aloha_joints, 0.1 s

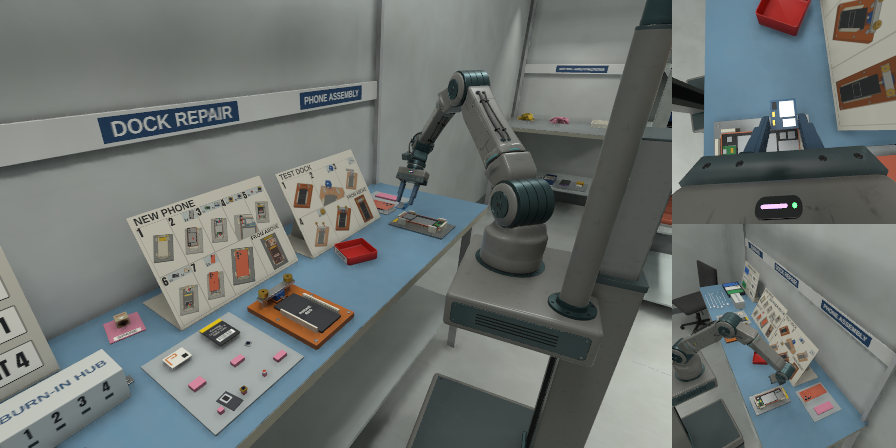R joints 49 46 -1 88 -155 -69 -145, 453 -326 109, 9 51 -86, 99 -16 1, 40. Torso joints 532. Camera 47 947 614, 44 -80 -42, -88 -48 -1
[0.859, 0.805, -0.010, 1.541, -2.697, -1.201, -2.529, 0.36, 0.532]

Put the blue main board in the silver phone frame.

[0.882, 0.898, -0.072, 1.379, -2.693, -1.285, -2.567, 0.00, 0.533]
